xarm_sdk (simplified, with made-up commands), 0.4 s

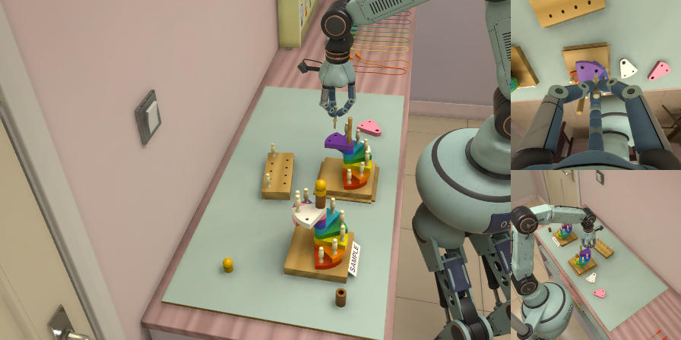R -273 -380 220, 0 -1 -100, -32 95 -1, 6, tips 0 -10 146, 10 5 146, -9 5 146. Base. Camera 797 -948 978, -75 23 -62, 35 94 -7
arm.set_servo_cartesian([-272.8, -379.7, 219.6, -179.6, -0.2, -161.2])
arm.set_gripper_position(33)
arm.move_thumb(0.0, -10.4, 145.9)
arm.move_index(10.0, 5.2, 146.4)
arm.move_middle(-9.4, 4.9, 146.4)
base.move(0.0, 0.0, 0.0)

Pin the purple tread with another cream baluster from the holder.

arm.set_servo_cartesian([-271.8, -376.7, 218.7, -179.8, 0.1, -161.7])
arm.set_gripper_position(0)
arm.move_thumb(0.0, 3.4, 138.7)
arm.move_index(-8.4, -5.2, 134.0)
arm.move_middle(9.1, -5.6, 134.0)
